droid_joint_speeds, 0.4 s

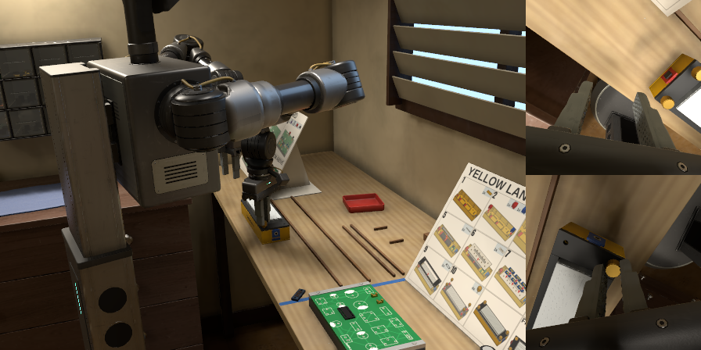R joints 93 -8 -110 120 -70 -8 99, 321 3 840, 0 0 -100, -89 -46 0, 16. L joints 103 47 -118 137 -71 -7 8, 369 303 881, 0 0 -100, 21 -98 0, 47. Torso joints 714. Base. Camera -287 -1177 1415, 44 84 -32, 88 -48 -6

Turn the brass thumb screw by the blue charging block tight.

[-0.03, 0.01, 0.02, -0.01, -0.04, -0.01, 0.60, 1.00, -0.01, 0.00, 0.00, 0.00, 0.00, -0.01, 0.00, 0.57, 0.002, 0.000, 0.000, 0.000]
